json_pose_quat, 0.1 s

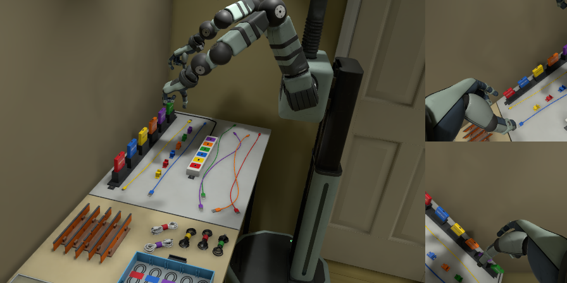R 538 -13 368, 0 0 -100, 99 -17 0, 33, tips 17 9 103, 13 72 96, 5 37 63, -9 34 55. L 500 286 351, -3 -22 -97, -100 6 2, 39, tips 13 -3 105, 13 -73 106, 5 -36 63, -9 -34 56. Base. Camera 252 1654 945, 7 -88 -46, -99 -12 10
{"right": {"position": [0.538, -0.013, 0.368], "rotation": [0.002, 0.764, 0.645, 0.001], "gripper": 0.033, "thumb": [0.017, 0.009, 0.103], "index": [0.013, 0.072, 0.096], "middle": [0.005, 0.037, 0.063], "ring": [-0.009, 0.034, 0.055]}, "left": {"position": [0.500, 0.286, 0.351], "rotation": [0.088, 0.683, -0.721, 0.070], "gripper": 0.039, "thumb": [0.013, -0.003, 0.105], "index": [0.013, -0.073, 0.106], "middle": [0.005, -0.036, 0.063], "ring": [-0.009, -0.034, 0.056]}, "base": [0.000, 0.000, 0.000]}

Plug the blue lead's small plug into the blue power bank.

{"right": {"position": [0.528, -0.003, 0.320], "rotation": [-0.002, 0.784, 0.621, 0.001], "gripper": 0.035, "thumb": [0.013, 0.003, 0.098], "index": [0.014, 0.063, 0.091], "middle": [0.005, 0.036, 0.063]}, "left": {"position": [0.515, 0.275, 0.304], "rotation": [0.119, 0.669, -0.727, 0.103], "gripper": 0.032, "thumb": [0.013, -0.010, 0.105], "index": [0.013, -0.070, 0.105]}}
